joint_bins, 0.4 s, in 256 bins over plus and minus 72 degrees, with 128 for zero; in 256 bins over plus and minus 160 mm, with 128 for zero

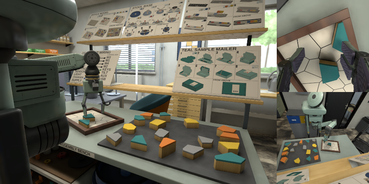R joints -87 105 65 125 63 100 85, 553 122 85, 1 0 -100, -78 63 -1, 68. Torso joints 582. Base. Camera 11 -396 310, 87 45 -18, 46 -89 1

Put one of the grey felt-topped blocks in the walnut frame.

140 129 119 144 119 125 135 153 128 128 128 128
